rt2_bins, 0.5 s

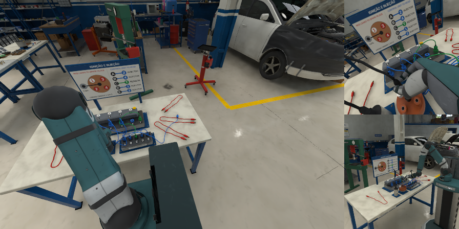R 287 -462 974, 79 -37 -49, -50 -85 -18, 4, tips 16 33 124, 17 59 125, 7 46 62. Base. Head -103 45. Camera -78 94 1628, -16 -69 -71, -98 22 0

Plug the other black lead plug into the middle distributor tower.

0 128 128 128 128 128 128 255 129 128 128 128 128 128 128 128 128 128 128 128 128 128
